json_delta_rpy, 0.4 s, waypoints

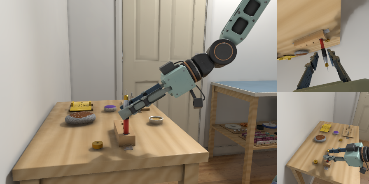R 596 -181 937, 79 -30 -53, 35 94 -2, 40. Base. Camera 778 377 1091, -35 -92 -18, -94 35 1

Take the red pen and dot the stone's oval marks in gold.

{"arm": {"position": {"x": -1.2, "y": 0.9, "z": -8.9}, "rotation": {"roll": -4.5, "pitch": -13.0, "yaw": -1.3}}, "base": {"forward": 0.0, "left": 0.2, "turn_left": 0.0}}
